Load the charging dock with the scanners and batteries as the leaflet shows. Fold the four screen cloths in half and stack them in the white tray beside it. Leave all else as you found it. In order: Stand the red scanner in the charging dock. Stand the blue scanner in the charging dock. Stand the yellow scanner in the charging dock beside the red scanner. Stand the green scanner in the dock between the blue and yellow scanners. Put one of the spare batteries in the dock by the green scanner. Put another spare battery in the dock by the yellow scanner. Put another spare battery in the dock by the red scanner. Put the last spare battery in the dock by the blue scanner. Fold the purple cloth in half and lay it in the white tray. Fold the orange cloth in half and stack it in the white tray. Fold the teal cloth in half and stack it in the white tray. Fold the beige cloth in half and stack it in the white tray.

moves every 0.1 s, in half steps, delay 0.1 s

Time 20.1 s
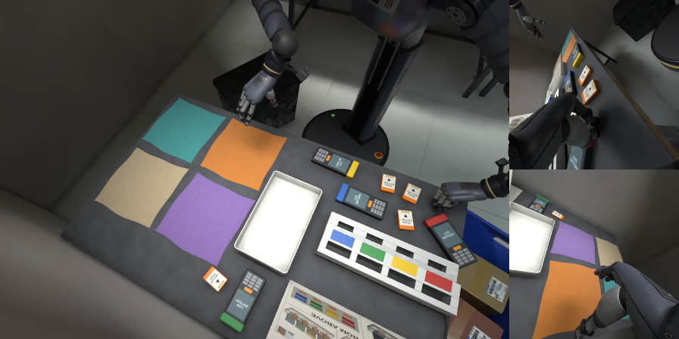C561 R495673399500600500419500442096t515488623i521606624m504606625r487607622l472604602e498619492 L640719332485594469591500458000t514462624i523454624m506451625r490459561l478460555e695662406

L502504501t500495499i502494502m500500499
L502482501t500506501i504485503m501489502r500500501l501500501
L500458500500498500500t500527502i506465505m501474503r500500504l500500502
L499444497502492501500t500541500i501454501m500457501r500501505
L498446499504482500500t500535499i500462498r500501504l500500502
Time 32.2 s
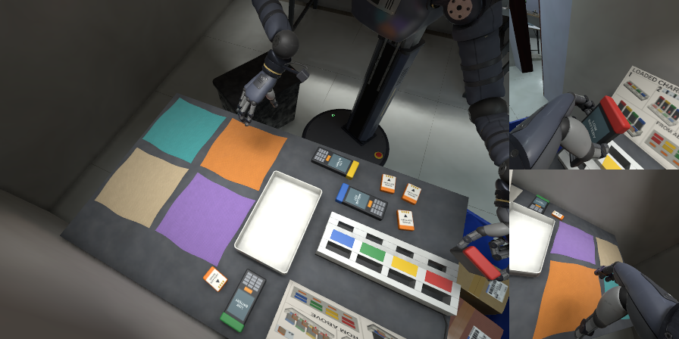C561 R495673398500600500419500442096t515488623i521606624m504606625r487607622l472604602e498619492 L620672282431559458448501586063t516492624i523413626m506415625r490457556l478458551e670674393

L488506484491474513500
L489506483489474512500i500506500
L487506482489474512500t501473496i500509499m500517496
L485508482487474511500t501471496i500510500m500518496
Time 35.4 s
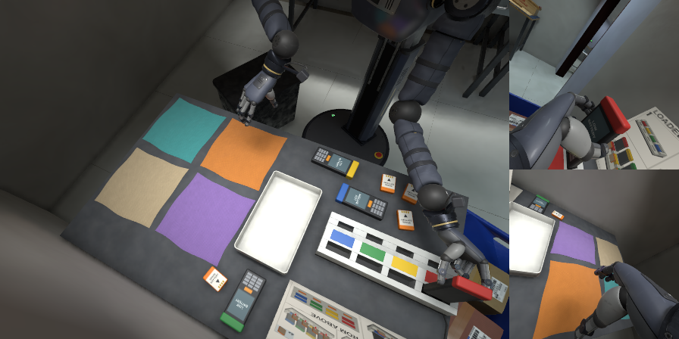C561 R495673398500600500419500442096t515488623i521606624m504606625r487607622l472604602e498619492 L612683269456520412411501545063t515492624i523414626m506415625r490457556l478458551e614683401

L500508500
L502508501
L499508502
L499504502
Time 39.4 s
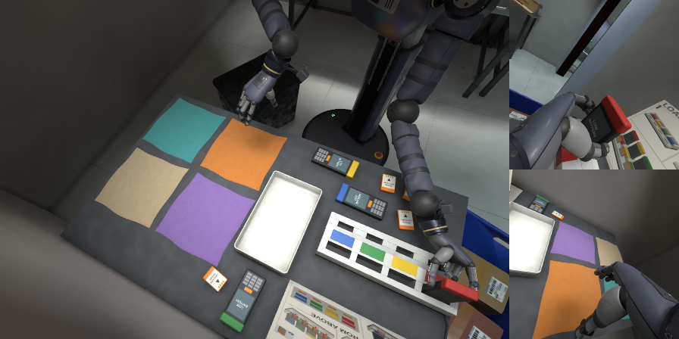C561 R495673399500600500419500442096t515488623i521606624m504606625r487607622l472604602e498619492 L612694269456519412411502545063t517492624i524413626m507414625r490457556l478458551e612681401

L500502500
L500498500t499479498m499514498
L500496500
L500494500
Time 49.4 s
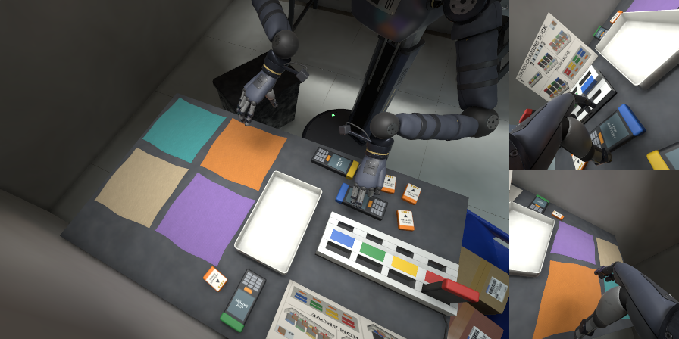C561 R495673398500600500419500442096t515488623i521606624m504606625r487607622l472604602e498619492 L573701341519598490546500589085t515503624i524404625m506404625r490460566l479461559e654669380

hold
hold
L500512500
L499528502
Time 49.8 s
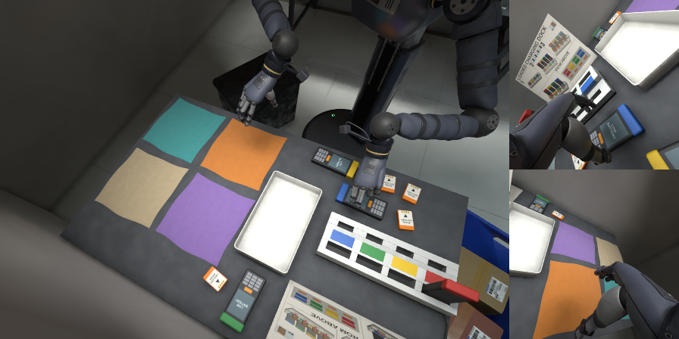C561 R495673398500600500419500442096t515488623i521606624m504606625r487607622l472604602e498619492 L573702341518598490547500588085t515503624i524404625m506404625r490460566l479461559e654669380

L498540504
L499546502500502500500
L499548502e504506509
L500548500e502506508
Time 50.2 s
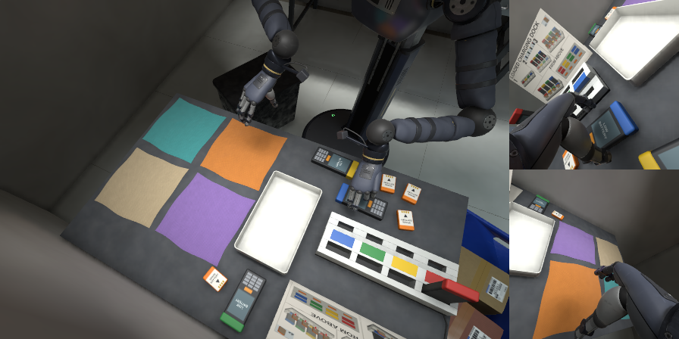C561 R495673398500600500419500442096t515488623i521606624m504606625r487607622l472604602e498619492 L573711341519598490548499588085t515503624i524404625m506404625r490460566l479461559e655671382

L500538500
L499526502
L500512500
hold
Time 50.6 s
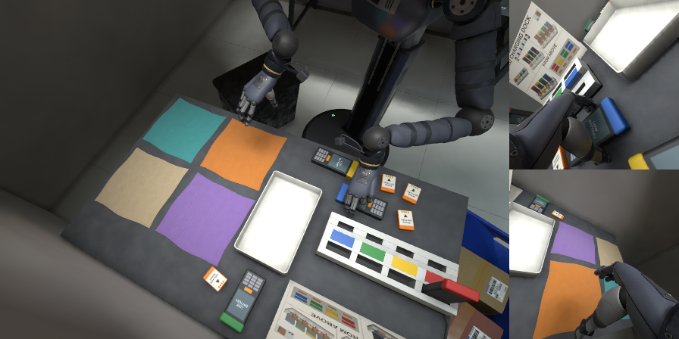C561 R495673398500600500419500442096t515488623i521606624m504606625r487607622l472604602e498619492 L573718341518598490548500588085t515503624i524404625m506404625r490460566l479461559e655672383

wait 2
Lt500491500i500509500m500508500
Lt500488500i500513500m500512500
Lt500491500i500506500m500507500
Lt500495500i500502500r500500499
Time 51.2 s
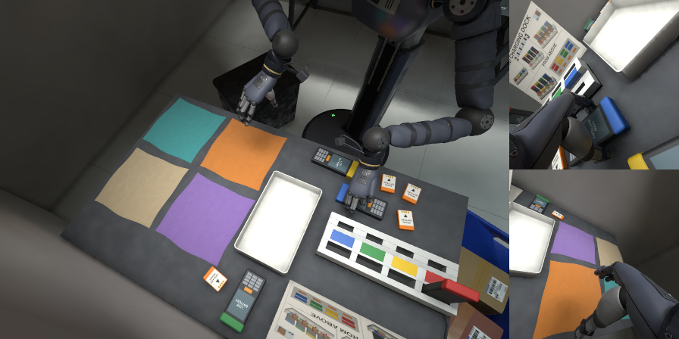C561 R495673398500600500419500442096t515488623i521606624m504606625r487607622l472604602e498619492 L573718341518598490548500588071t515496625i524411625m506411625r490460566l479461559e655672384

Lt500492500i499503500m500502499r500500497l500499498
Lt500489500i499505500m500505499l501500497
Lr500500497l501499497
Lt500488500i500507500m500507500r500500497l501499498
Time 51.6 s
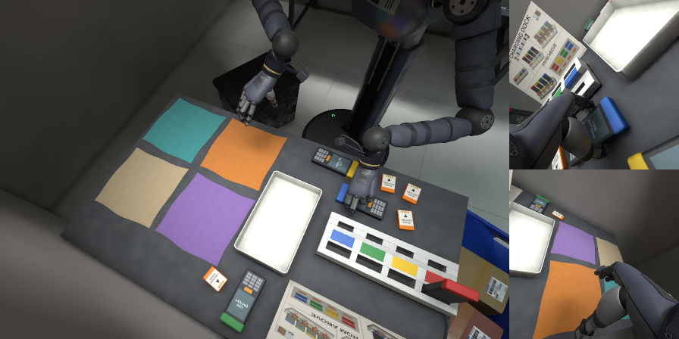C561 R495673398500600500419500442096t515488623i521606624m504606625r487607622l472604602e498619492 L573718341518598490548500588065t515492624i523413625m506413625r490460563l479461557e655672384

Ll501499498
Li500507500r500500497l500500498
Lm500506499l500500498
Lr500499497l500500498
Lt501485499i499508500m500507499l500499498
Lt501475497i499513499m500511498r500499498
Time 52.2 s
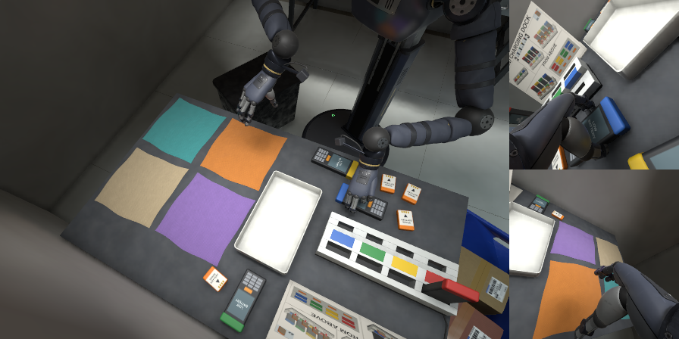C561 R495673398500600500419500442096t515488623i521606624m504606625r487607622l472604602e498619492 L573718341518598490548500588064t515493625i524414625m506414625r490459558l479459553e655672384

L500496500t502470495i499515499m500514497l500499499
L500474500r500499498l500499499
L500446500t501473496m500513498
L500424500501496503500t501476497i499513499m500512498l500500499
L500416500502492508500t501480498i499511500m500510499r499499499
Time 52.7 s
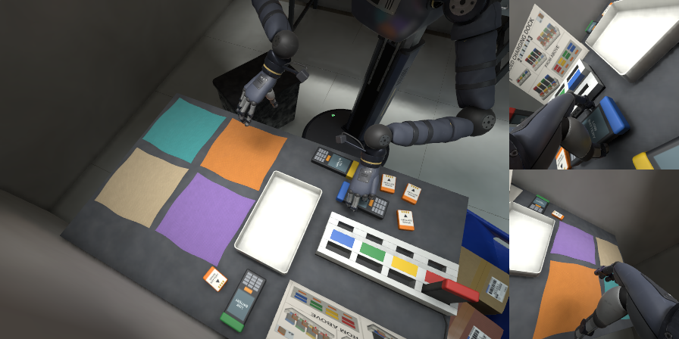C561 R495673398500600500419500442096t515488623i521606624m504606625r487607622l472604602e498619492 L573713341518598490548500588063t515492624i524414625m506414625r490458556l478458552e655671382

L500422496504486514500t500483499i499509500m500508499
L500438491508480518500t500486499i499508500m500507499
L498450487509476521500t500487499
L496454486509476521500t501484499m500508499
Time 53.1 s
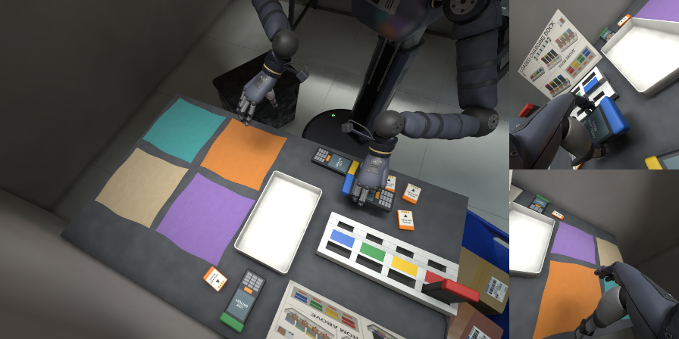C561 R495673398500600500419500442096t515488623i521606624m504606625r487607622l472604602e498619492 L573697340510599495539501592064t515492625i524414625m506414625r490457556l478458551e655669380

L496456486506476522500t501480498i499511499m499510498
L496458486506476522500e492500498
L496462486504476523500
L496462482502476522500i500510500m500509499
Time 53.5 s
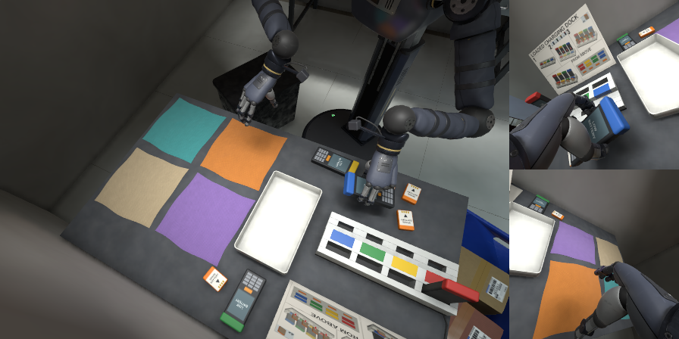C561 R495673398500600500419500442096t515488623i521606624m504606625r487607622l472604602e498619492 L571688337494600501521500598063t515492624i524415625m506414625r490457556l478458551e653670380

L495466484502476522500t501481499i500509500
L495468484501476523500t501482499m500508499
L495472484501478523500
L494474481501478523500t501481499i499510500m500509499
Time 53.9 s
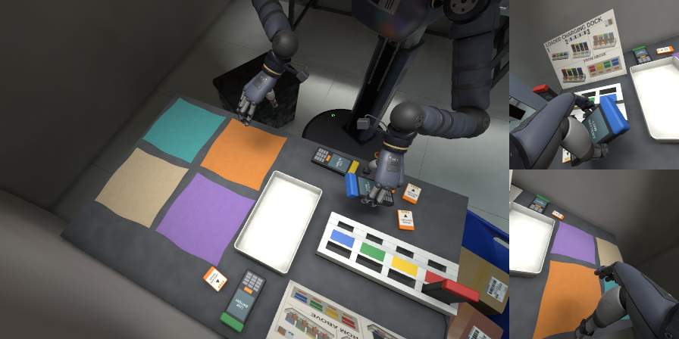C561 R495673398500600500419500442096t515488623i521606624m504606625r487607622l472604602e498619492 L570682334479598501506500600063t515492624i524414625m506414625r490457556l478458551e650671381

L494476481499476522500t501479498i499511500m500510499
L493478483497476523500
L492480482495476522500t501477497i499512499m500511498
L492482482495476522500
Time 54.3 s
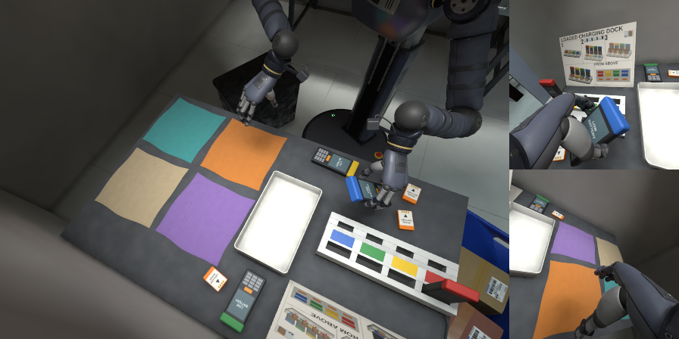C561 R495673398500600500419500442096t515488623i521606624m504606625r487607622l472604602e498619492 L567676329461592495487500599063t515492625i524414626m506414626r490457556l478458551e647674384

L492486482495476522500t502476497m500512498
L492492482495476522500t502477497m500511498
L491496479492476523500t502479498i500511499m500510498
L491496479490476522500t502480498i500510499
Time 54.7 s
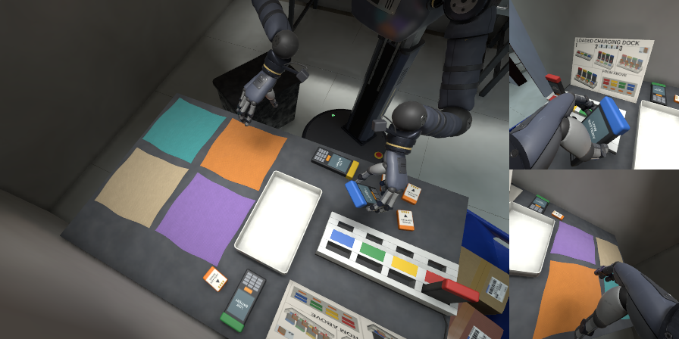C561 R495673398500600500419500442096t515488623i521606624m504606625r487607622l472604602e498619492 L565673325448584483469500595063t515492624i524415625m506414626r490457556l478458551e643677387

L490496481489476521500t502482499i500509500m500509499
L490498481489476519500t502483499m500508499e483514518
L488500480489476519500t502484499i499508500e481512517
L487500477487476520500t502483499
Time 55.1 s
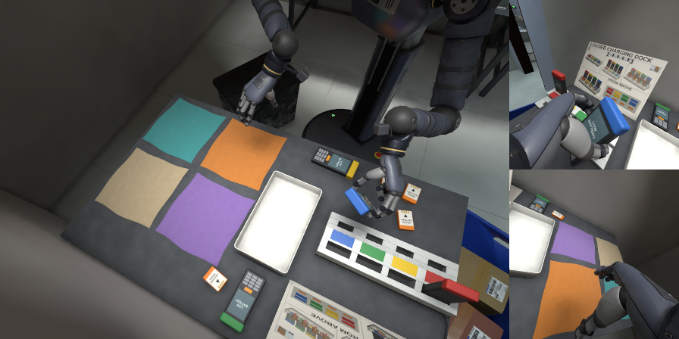C561 R495673398500600500419500442096t515488623i521606624m504606625r487607622l472604602e498619492 L563673319440573468453500588063t515492624i524415625m506414626r490457556l478458551e639681392

L486502479487476520500t502481499i499509500m499509499
L488502480485476519500
L486502479484476516500t502480498i500510499
L487502477484476516500t502479498i500511499m500510498
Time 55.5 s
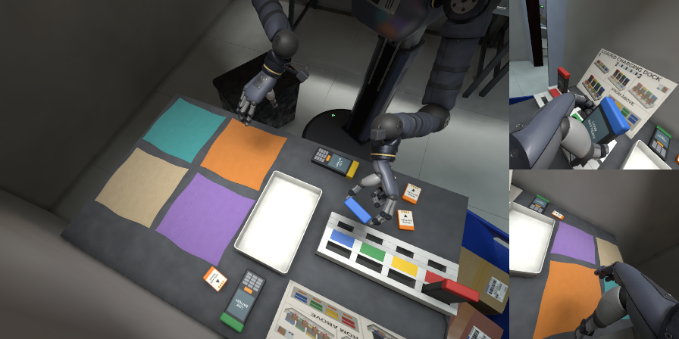C561 R495673398500600500419500442096t515488623i521606624m504606625r487607622l472604602e498619492 L560673314438560450438500579063t515492625i524414626m506414626r490457556l478458551e633683396

L486502476483476518500t502477497i500512499m500511498
L484504475483476518500t502478498i499511500
L483504473482476515500t502479498m500510499
L482502470482476513500t502480498m500509498
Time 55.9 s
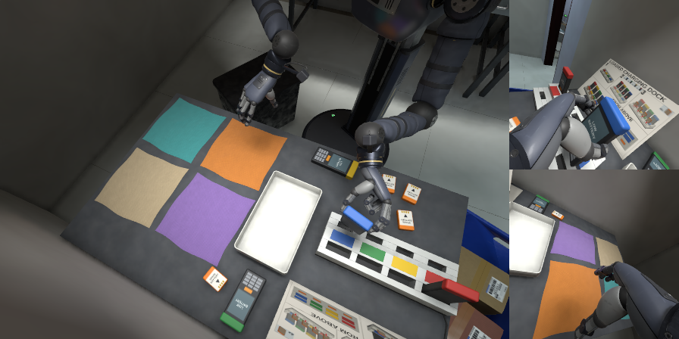C561 R495673398500600500419500442096t515488623i521606624m504606625r487607622l472604602e498619492 L557673308441546433425500566063t515492624i524415625m506415625r490457556l478458551e626684400

L481502469482476513500i500510499e458488493
L480504471480478512500
L485510478482478513500t502479498
L491518488484480512500
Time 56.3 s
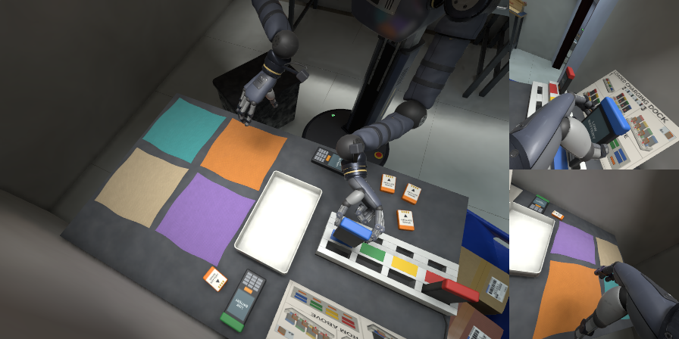C561 R495673398500600500419500442096t515488623i521606624m504606625r487607622l472604602e498619492 L553673300450530419415501552063t515492624i524415625m506415625r490457556l478458551e616682399

L497526496489488508500t502481498m500509499
L500532500
L502524501
Lt502482499i499509500m500508499
